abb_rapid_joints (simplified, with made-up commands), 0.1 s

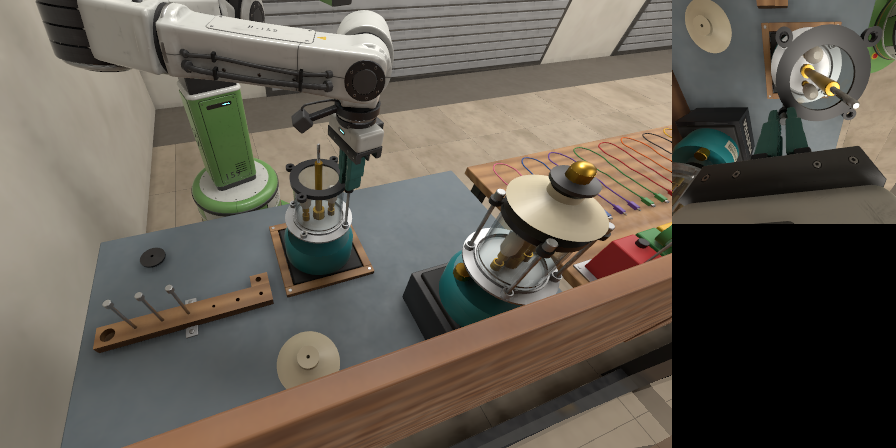R joints 51 103 -92 106 -78 85 149, 757 24 263, 0 -1 -100, -100 8 0, 12. Torso joints 447. Base. Camera 1107 -257 637, -54 39 -75, 55 83 4
MoveAbsJ [50.9,102.7,-91.7,105.7,-78.3,85.3,148.9], v10, fine, tool0;
g_MoveTo 11.7;
Set_torso [447.1];
Set_base [0.0,0.0,0.0];

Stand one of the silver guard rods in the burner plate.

MoveAbsJ [50.8,102.3,-92.2,105.9,-78.9,84.9,149.0], v50, fine, tool0;
g_MoveTo 8.9;
Set_base [0.0,-0.1,0.0];
